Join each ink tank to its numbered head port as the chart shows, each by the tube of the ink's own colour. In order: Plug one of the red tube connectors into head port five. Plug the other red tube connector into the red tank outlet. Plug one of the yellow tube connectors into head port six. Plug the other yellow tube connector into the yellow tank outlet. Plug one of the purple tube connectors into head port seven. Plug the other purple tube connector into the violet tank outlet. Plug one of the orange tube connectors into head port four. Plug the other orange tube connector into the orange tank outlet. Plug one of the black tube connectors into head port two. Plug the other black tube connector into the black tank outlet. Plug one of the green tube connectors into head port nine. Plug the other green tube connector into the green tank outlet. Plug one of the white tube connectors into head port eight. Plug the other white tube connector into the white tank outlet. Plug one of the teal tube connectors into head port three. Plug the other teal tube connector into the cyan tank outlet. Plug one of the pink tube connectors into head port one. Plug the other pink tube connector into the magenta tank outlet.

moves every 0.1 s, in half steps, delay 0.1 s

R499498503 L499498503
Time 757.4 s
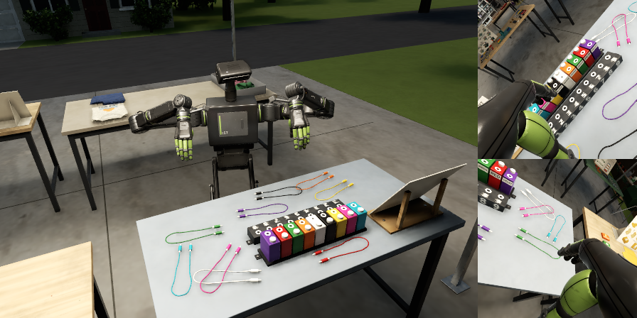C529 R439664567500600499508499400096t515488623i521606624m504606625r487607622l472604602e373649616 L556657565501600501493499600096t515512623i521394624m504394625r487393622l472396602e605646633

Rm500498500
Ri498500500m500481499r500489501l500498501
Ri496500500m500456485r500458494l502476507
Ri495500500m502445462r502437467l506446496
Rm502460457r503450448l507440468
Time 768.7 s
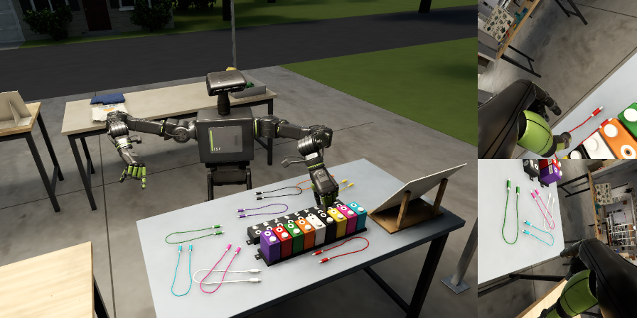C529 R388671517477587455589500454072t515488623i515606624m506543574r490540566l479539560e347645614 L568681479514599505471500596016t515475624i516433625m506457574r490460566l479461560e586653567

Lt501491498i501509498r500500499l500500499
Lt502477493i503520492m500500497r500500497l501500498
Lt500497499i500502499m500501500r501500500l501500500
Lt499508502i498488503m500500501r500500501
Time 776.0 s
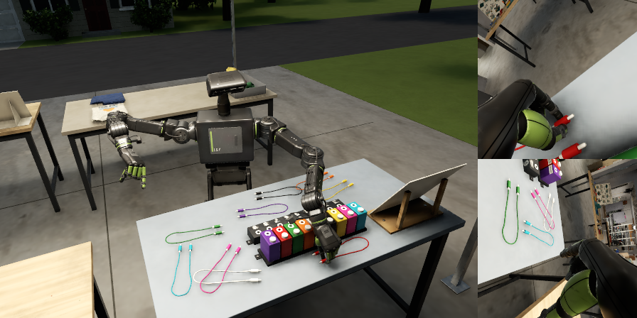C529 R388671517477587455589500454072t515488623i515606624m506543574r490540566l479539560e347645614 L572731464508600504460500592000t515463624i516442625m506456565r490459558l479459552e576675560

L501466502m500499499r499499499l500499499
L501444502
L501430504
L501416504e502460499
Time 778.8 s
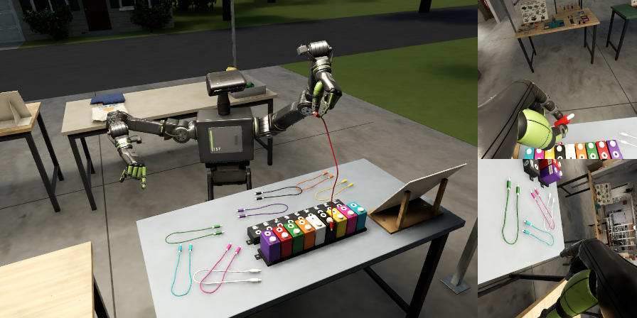C529 R388671517477587455589500454072t515488623i515606624m506543574r490540566l479539560e347644614 L562597500465590474440500580000t515463624i516442625m507455563r490458556l478458551e572616577

L466484562508520488500
L477492541507514491500e501488515
L493496520e500492513
L500498506
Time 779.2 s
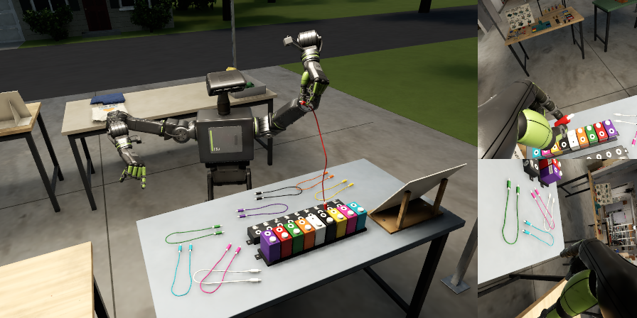C529 R388671517477587455589500454072t515488623i515606624m506543574r490540566l479539560e347644614 L554593513470594483452500588000t515463624i516442625m507455563r490458556l478458551e573613580

L503500501500502500500
hold
hold
hold
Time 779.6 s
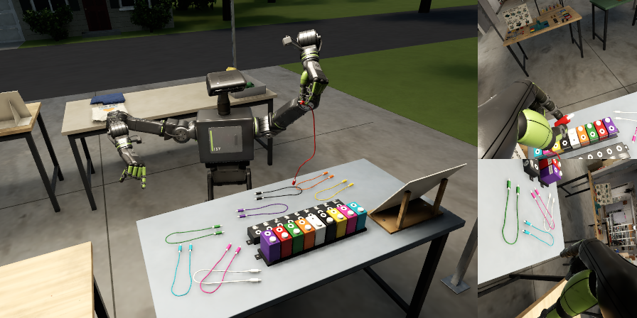C529 R388671517477587455589500454072t515488623i515606624m506543574r490540566l479539560e347644614 L554593513470594484453500588000t515463624i516442625m507455563r490458556l478458551e573612581

L501498504
hold
hold
hold
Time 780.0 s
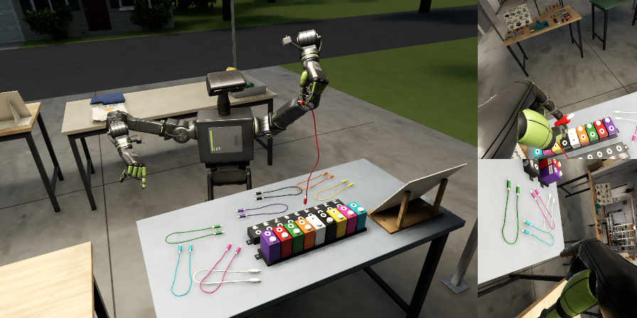C529 R388671517477587455589500454072t515488623i515606624m506543574r490540566l479539560e347644614 L554593513470594484453500588000t515463624i516442625m507455563r490458556l478458551e573612581

hold
hold
hold
hold
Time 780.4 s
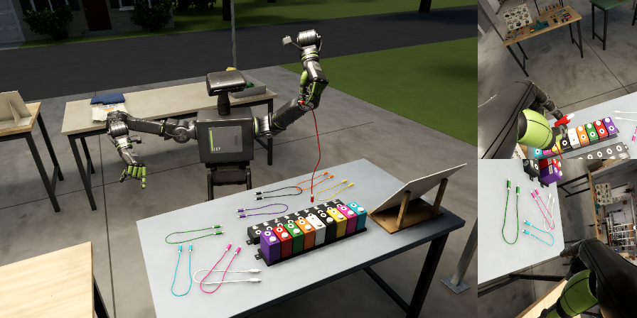C529 R388671517477587455589500454072t515488623i515606624m506543574r490540566l479539560e347644614 L554593513470594484453500588000t515463624i516442625m507455563r490458556l478458551e573612581

hold
hold
hold
hold
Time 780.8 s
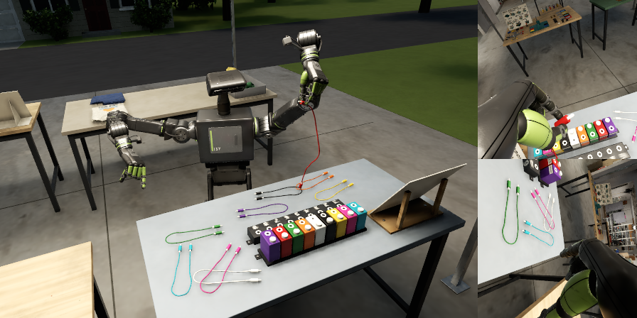C529 R388671517477587455589500454072t515488623i515606624m506543574r490540566l479539560e347644614 L554593513470594484453500588000t515463624i516442625m507455563r490458556l478458551e573612581

hold
hold
hold
hold
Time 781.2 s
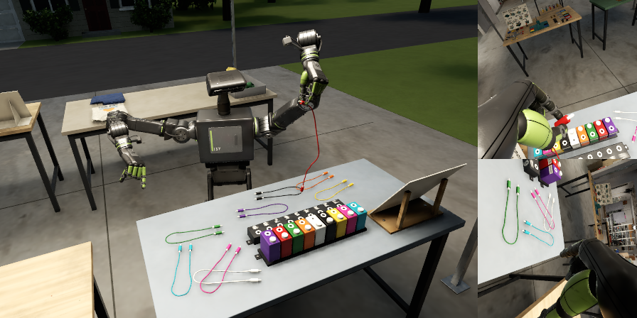C529 R388671517477587455589500454072t515488623i515606624m506543574r490540566l479539560e347644614 L554593513470594484453500588000t515463624i516442625m507455563r490458556l478458551e573612581

hold
hold
hold
hold
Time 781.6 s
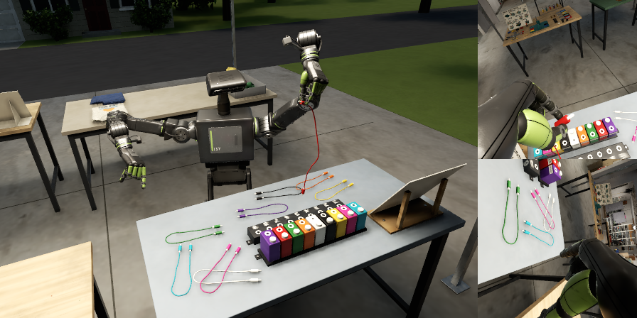C529 R388671517477587455589500454072t515488623i515606624m506543574r490540566l479539560e347644614 L554593513470594484453500588000t515463624i516442625m507455563r490458556l478458551e573612581

hold
hold
hold
hold
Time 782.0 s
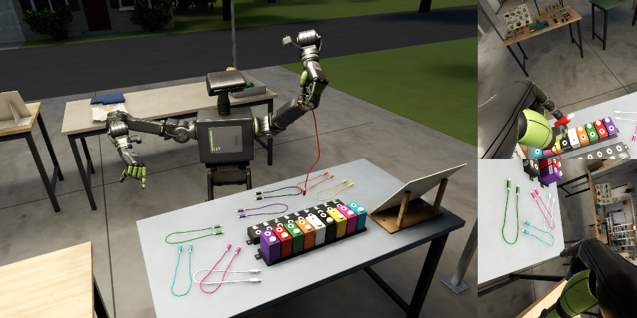C529 R388671517477587455589500454072t515488623i515606624m506543574r490540566l479539560e347644614 L554593513470594484453500588000t515463624i516442625m507455563r490458556l478458551e573612581

hold
hold
hold
hold
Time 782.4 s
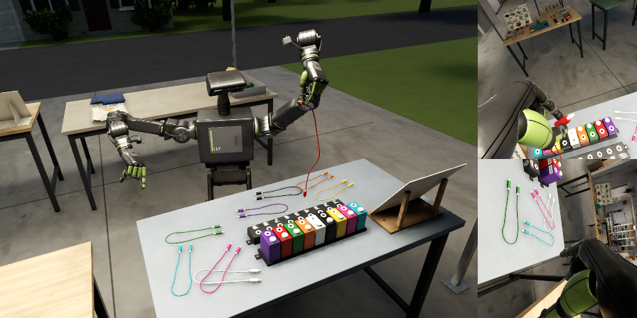C529 R388671517477587455589500454072t515488623i515606624m506543574r490540566l479539560e347644614 L554593513470594484453500588000t515463624i516442625m507455563r490458556l478458551e573612581

hold
hold
hold
hold
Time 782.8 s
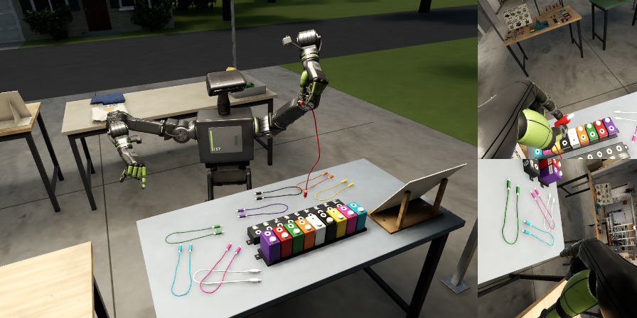C529 R388671517477587455589500454072t515488623i515606624m506543574r490540566l479539560e347644614 L554593513470594484453500588000t515463624i516442625m507455563r490458556l478458551e573612581

hold
hold
hold
hold
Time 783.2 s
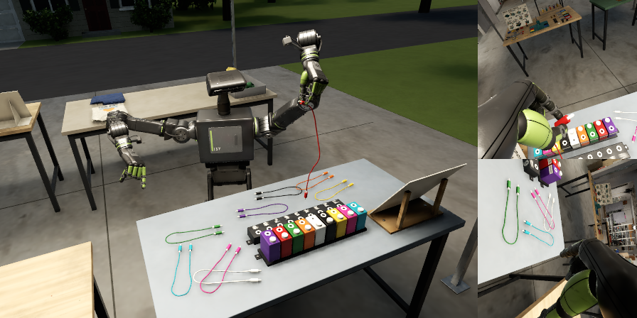C529 R388671517477587455589500454072t515488623i515606624m506543574r490540566l479539560e347644614 L554593513470594484453500588000t515463624i516442625m507455563r490458556l478458551e573612581

hold
hold
hold
hold
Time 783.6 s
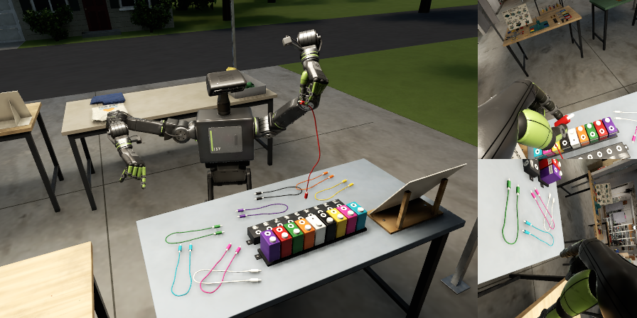C529 R388671517477587455589500454072t515488623i515606624m506543574r490540566l479539560e347644614 L554593513470594484453500588000t515463624i516442625m507455563r490458556l478458551e573612581

hold
hold
hold
hold
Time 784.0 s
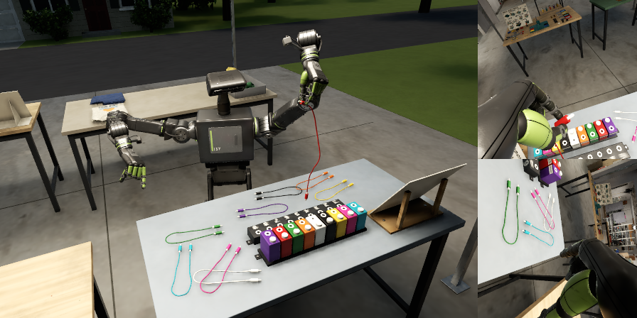C529 R388671517477587455589500454072t515488623i515606624m506543574r490540566l479539560e347644614 L554593513470594484453500588000t515463624i516442625m507455563r490458556l478458551e573612581

hold
hold
hold
hold
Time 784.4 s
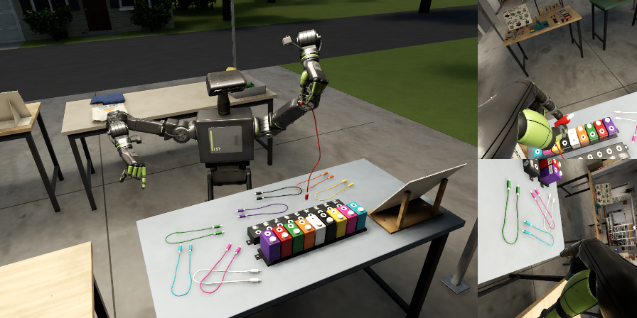C529 R388671517477587455589500454072t515488623i515606624m506543574r490540566l479539560e347644614 L554593513470594484453500588000t515463624i516442625m507455563r490458556l478458551e573612581

hold
hold
hold
hold
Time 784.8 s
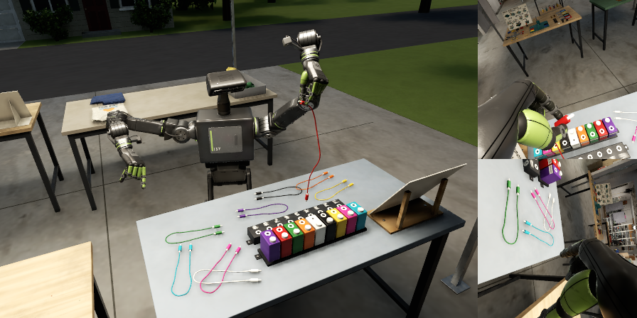C529 R388671517477587455589500454072t515488623i515606624m506543574r490540566l479539560e347644614 L554593513470594484453500588000t515463624i516442625m507455563r490458556l478458551e573612581

hold
hold
hold
hold
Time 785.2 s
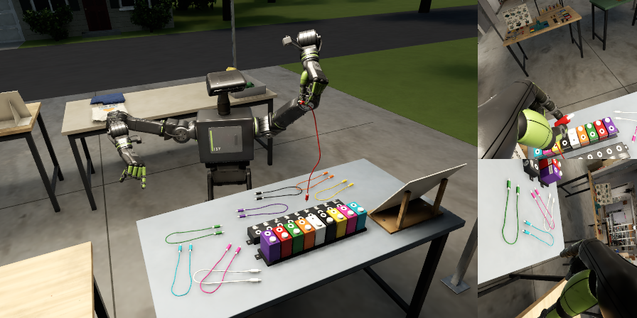C529 R388671517477587455589500454072t515488623i515606624m506543574r490540566l479539560e347644614 L554593513470594484453500588000t515463624i516442625m507455563r490458556l478458551e573612581

hold
B500500501
B498502510
B493506526
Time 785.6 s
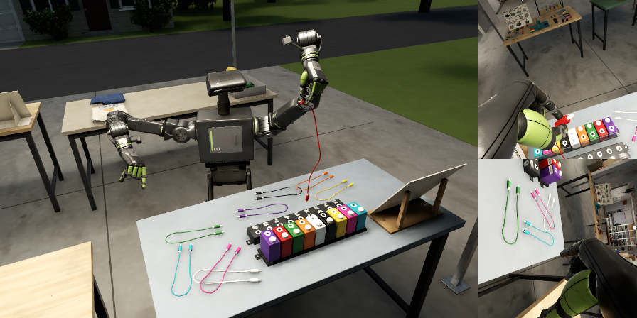C529 R389671517477587455589500454072t515488623i515606624m506543574r490540566l479539560e347644614 L554593513470594484453500588000t515463624i516442625m507455563r490458556l478458551e573612581

B489509543
B486512556
B484513564
B484514566
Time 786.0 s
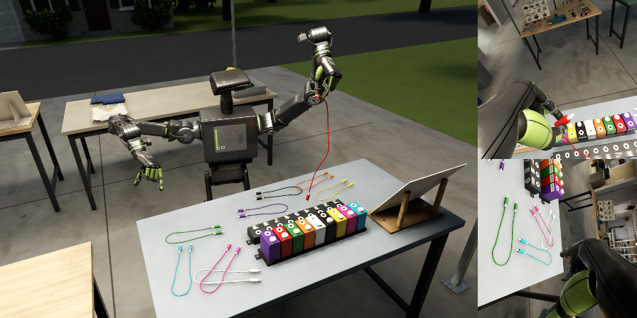C529 R410671511484587453595500467072t515488623i515606624m506543574r490540566l479539560e353644603 L575593531473594480441500580000t515463624i516442625m507455563r490458556l478458551e582612597

B484513564
B486512556
B489509543
B493506527
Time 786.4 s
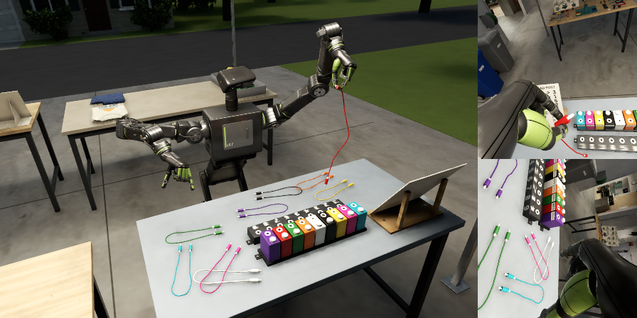C529 R438671508492586450599500485072t515488623i515606624m506543574r490540566l479539560e366644587 L597593557477594475427500568000t515463624i516442625m507455563r490458556l478458551e592612624

B497502511
hold
hold
hold
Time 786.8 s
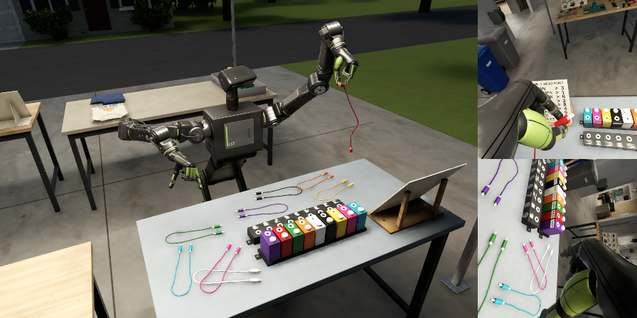C529 R443671508494586450599500488072t515488623i515606624m506543574r490540566l479539560e370644584 L600593562477594474425500566000t515463624i516442625m507455563r490458556l478458551e594612632

hold
hold
hold
hold
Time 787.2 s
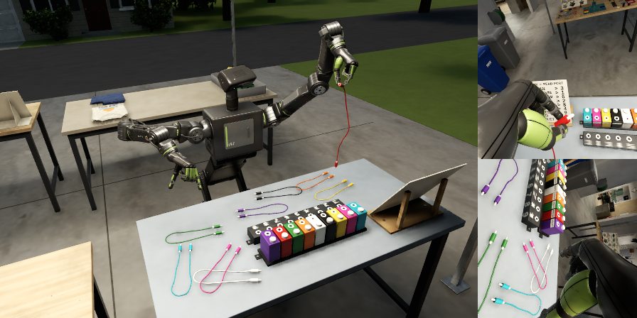C529 R443671508494587450599500488072t515488623i515606624m506543574r490540566l479539560e370644584 L600593562478594474425500566000t515463624i516442625m507455563r490458556l478458551e593612632

hold
hold
hold
hold
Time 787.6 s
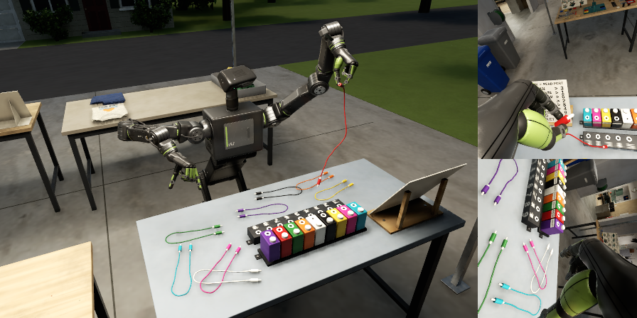C529 R443671507494587450599500488072t515488623i515606624m506543574r490540566l479539560e370644584 L599593562478594474425500566000t515463624i516442625m507455563r490458556l478458551e593612632

hold
hold
hold
hold
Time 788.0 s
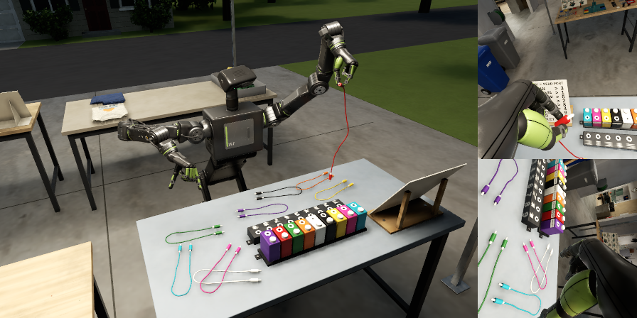C529 R443671508494587450599500488072t515488623i515606624m506543574r490540566l479539560e370644584 L600593562478594474425500566000t515463624i516442625m507455563r490458556l478458551e593612632

hold
hold
hold
hold
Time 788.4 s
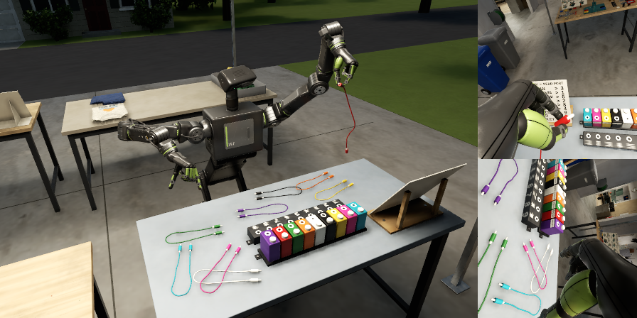C529 R443671508494587450599500488072t515488623i515606624m506543574r490540566l479539560e370644584 L600593562478594474425500566000t515463624i516442625m507455563r490458556l478458551e593612632

hold
Lt503487495r500499499
hold
hold
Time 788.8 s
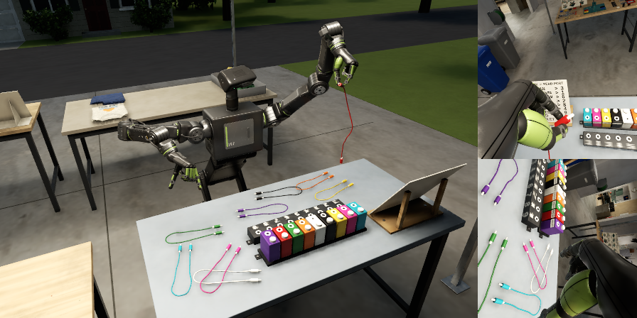C529 R443671508494587450599500488072t515488623i515606624m506543574r490540566l479539560e370644584 L600593562478594474425500566000t516463624i516442625m507455563r490458556l478458551e593612632

hold
hold
hold
hold
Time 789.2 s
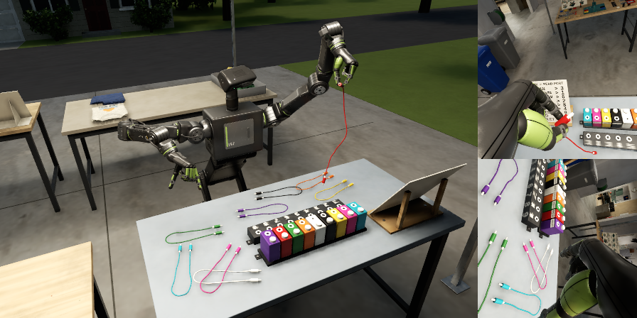C529 R443671508494587450599500488072t515488623i515606624m506543574r490540566l479539560e370644584 L599593562478594474425500566000t516463623i516442625m507455563r490457556l478458551e593612632

hold
hold
hold
hold
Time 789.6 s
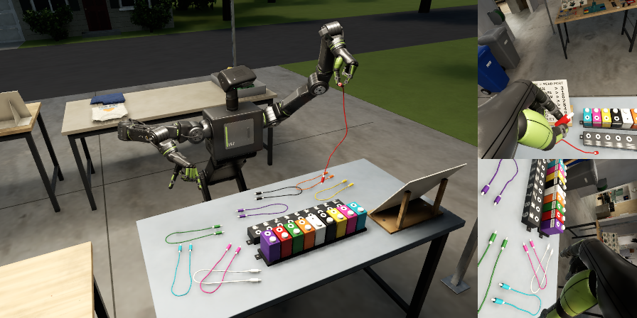C529 R443671508494587450599500488072t515488623i515606624m506543574r490540566l479539560e370644584 L599593562478594474425500566000t516463623i516442625m507455563r490457556l478458551e593612632

Lt500487496
hold
hold
hold
